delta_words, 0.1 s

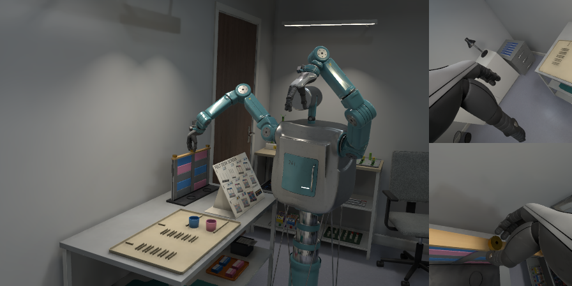R -117 467 2253, 0 100 0, -51 0 86, 36, tips 15 21 124, 21 73 126, 4 72 125. L 324 125 1481, 0 100 0, 71 0 70, 96, tips 15 12 123, 21 -106 124, 4 -106 125. Base. Camera 750, 1 18 98, 100 -4 0

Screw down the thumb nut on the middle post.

R right 1 ccw 25 open 1t500500500i500500500m500500500 L right 0
